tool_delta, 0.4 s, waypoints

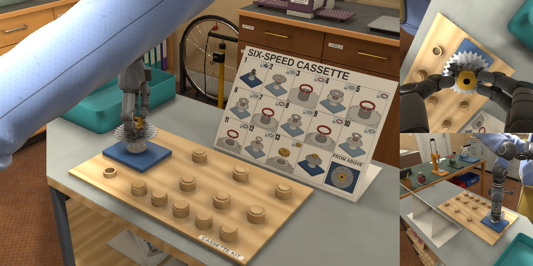R -165 577 1084, 0 100 -1, 10 1 99, 43, tips 0 -33 159, 15 32 160, -15 32 160. Base. Camera 691, 0 49 87, 100 -1 0

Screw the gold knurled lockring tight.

R500500500500500408499t500500499i500499500m500500500 B500500500
